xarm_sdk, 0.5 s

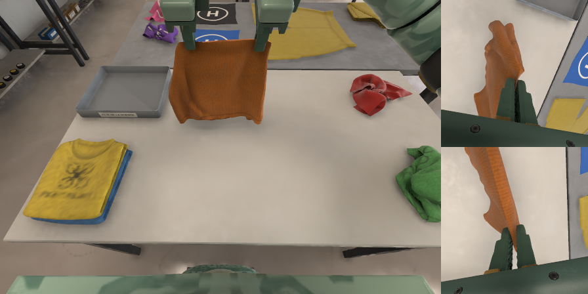R 563 -83 303, 32 0 -95, 95 0 32, 8. L 563 63 305, 31 0 -95, 95 1 31, 3. Base. Head 0 56. Camera 157 0 512, 56 0 -83, 0 -100 0
right.set_servo_cartesian([563.0, -83.0, 303.3, 161.3, 0.2, 90.1])
right.set_gripper_position(59)
left.set_servo_cartesian([563.3, 63.2, 304.7, 161.7, 0.2, 90.3])
left.set_gripper_position(24)
base.move(0.0, 0.0, 0.0)
head.move(-0.1, 56.0)

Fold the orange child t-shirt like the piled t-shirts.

right.set_servo_cartesian([550.8, -80.4, 302.2, 163.2, -0.5, 85.7])
right.set_gripper_position(62)
left.set_servo_cartesian([561.3, 65.7, 303.9, 163.5, -0.6, 85.8])
left.set_gripper_position(12)
base.move(0.1, -0.2, 0.0)
head.move(-0.1, 56.1)
